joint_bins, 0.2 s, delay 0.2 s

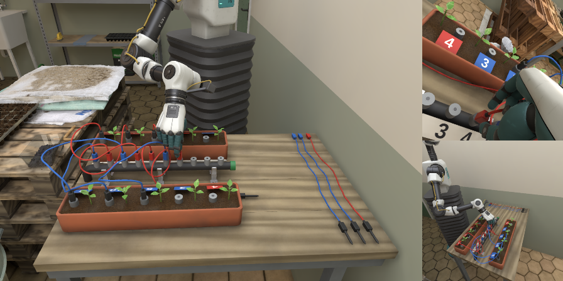R joints -7 39 104 7 -73 59, 404 -483 108, 1 -1 -100, 70 -72 2, 11, tips 14 28 124, 15 65 125, 6 44 70, -10 40 62, -21 39 57. Torso joints 439. Base. Camera 1002 -859 586, -65 54 -53, 64 77 1

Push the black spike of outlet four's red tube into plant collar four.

138 126 136 123 112 117 28 127 128 128 128 128 128 128 128 128 128 128 128 128 128 128 128 128 128 128
